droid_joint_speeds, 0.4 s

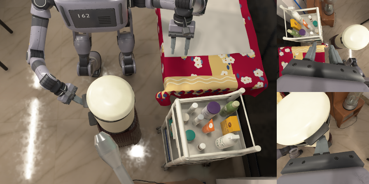R joints 49 19 -31 91 -119 86 -24, 546 -82 823, 28 60 -75, 90 -43 0, 0. L joints 122 57 -68 86 -90 115 16, 448 376 1147, 48 0 -88, -21 -97 -12, 42. Torso joints 230. Camera 924 174 2014, -33 3 -94, 6 100 1

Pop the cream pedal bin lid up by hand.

[0.41, -0.22, 0.05, 0.01, 0.07, 0.19, 0.31, 1.00, 0.32, -0.08, -0.99, -0.70, 0.20, -0.20, -0.44, 0.55, 0.001]
